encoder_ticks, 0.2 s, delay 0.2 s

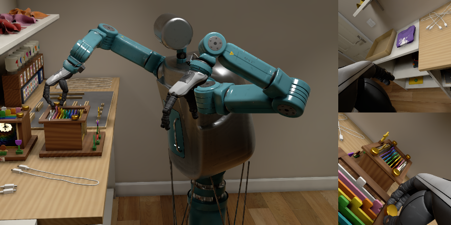R joints 136 32 -108 104 79 -78 84, 584 -139 152, -1 0 -100, 98 -20 -1, 17, tips 14 32 124, 24 64 125, 6 64 124. L joints 92 123 -32 130 104 -91 39, 297 469 246, 0 0 -100, -91 -42 0, 96, tips 15 12 123, 21 -106 124, 4 -106 125. Torso joints 177. Base. Camera 705 1598 638, -30 -91 -30, -95 31 1
3597,2413,817,3232,2950,1165,3003,17,14,32,124,24,64,125,6,64,124,3091,3446,1682,3522,3229,1011,2492,96,15,12,123,21,-106,124,4,-106,125,177,0,0,2048

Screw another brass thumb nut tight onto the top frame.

3591,2221,779,3034,3068,902,3430,15,14,32,124,24,64,125,6,64,125,3091,3446,1682,3523,3229,1011,2493,96,15,12,123,21,-106,124,4,-106,125,178,0,0,2048
